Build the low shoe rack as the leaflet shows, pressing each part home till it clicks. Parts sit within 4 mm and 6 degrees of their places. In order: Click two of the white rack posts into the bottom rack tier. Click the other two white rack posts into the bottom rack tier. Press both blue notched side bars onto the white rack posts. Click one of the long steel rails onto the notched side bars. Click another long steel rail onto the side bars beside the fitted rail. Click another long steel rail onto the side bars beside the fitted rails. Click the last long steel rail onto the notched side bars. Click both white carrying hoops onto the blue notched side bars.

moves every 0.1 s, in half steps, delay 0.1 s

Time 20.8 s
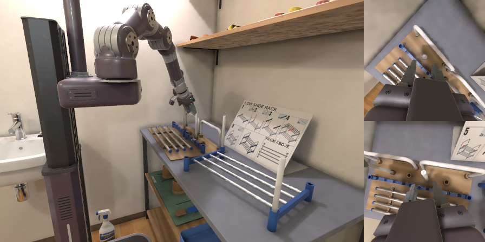C515 R519570543539585534566500425042e475473475 L503568591518594529585500448042e461458543

R528542516 L508550515502500500500
R522546517 L508550515
R520546517 L506550513
R520544517 L509548511
R520542517 L509544511
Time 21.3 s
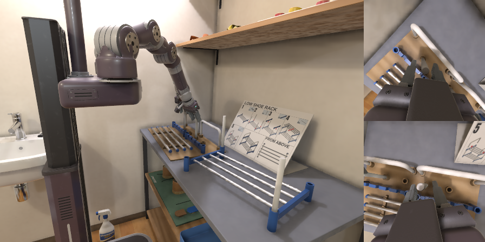C515 R526583548539586534566500425042e480487479 L505583595518594529585500448042e464472547

R517534512 L507534509
R511522507 L503524506
R504508502 L500510502
hold
hold
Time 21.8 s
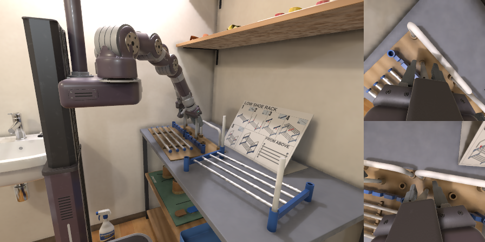C515 R530590551539585534566500425042e482500479 L507590598518594529585500448042e466481549

R499498496
L500498496
R499498496500500500460 L500498496500500500460
R499498496500500500460 L498498498500500500460
R499498496500500500478 L498498498500500500463
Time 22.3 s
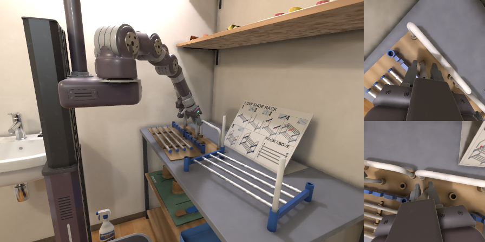C515 R530589551539585535566500425018e482500479 L507590598518594529585500448021e466481549

hold
hold
hold
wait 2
R499468496 L498472498
R499438490 L499450494
